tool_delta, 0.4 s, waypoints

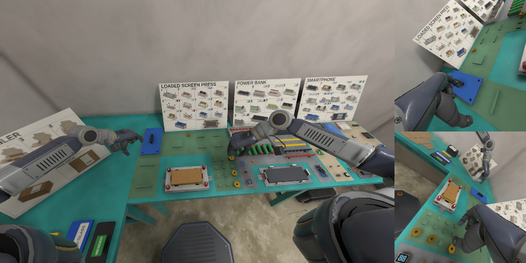R 174 520 311, -1 100 -1, -100 -1 5, 16, tips 15 26 124, 15 69 125, 6 44 74, -10 40 66, -21 38 59. L -316 555 376, 1 100 0, -50 1 -86, 51, tips 15 -2 124, 15 -92 126, 6 -44 74, -10 -40 66, -21 -39 59. Base. Camera 666, 0 76 65, 100 0 0

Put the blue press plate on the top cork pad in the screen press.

R491490496500499504499t500500500i500500500m500500500r500500500l500500500 L479411533500499449499t500501500i500500500m500500500r500500500l499500499 B500500500
